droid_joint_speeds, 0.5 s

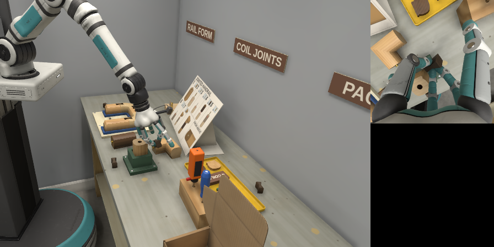R joints 22 41 99 14 20 116, 660 -218 930, 35 -5 -94, -82 -50 -28, 10, tips 0 -14 145, 90 -29 145, 6 10 146, -7 11 145, -97 -31 142. Torso joints 744. Base. Camera 706 -1211 1520, 6 89 -45, 100 -3 7

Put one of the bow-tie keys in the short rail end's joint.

[-0.25, -0.37, 0.43, -0.39, -0.17, -0.84, 1.00, 0.000, 0.000, 0.000, 0.000, 0.000, 0.000, 0.006, -0.002, 0.000, 0.000, 0.000, 0.000, 0.009, 0.002, 0.005, 0.000, 0.000, 0.000, 0.000]
